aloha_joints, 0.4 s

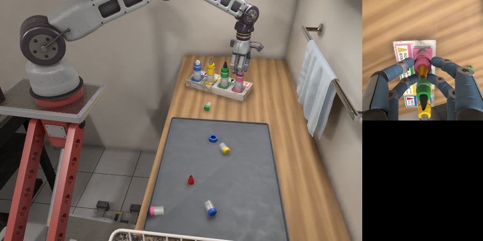R joints 55 66 53 0 60 144, 616 -614 133, 0 0 -100, -94 33 0, 30, tips 18 -23 146, 18 23 146, -18 15 146, -18 -16 146. Torso joints 562. Base. Camera -582 -596 739, 78 17 -60, 20 -98 -1
[0.956, 1.159, 0.932, 0.003, 1.048, 2.522, 0.24, 0.018, -0.023, 0.146, 0.018, 0.023, 0.146, -0.018, 0.015, 0.146, -0.018, -0.016, 0.146, 0.562, 0.000, 0.000, 0.000]

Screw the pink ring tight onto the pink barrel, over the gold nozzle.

[0.964, 1.153, 0.944, 0.014, 1.043, 1.621, 0.23, 0.018, -0.021, 0.147, 0.018, 0.022, 0.147, -0.018, 0.022, 0.147, -0.018, -0.022, 0.146, 0.562, 0.000, 0.000, 0.000]
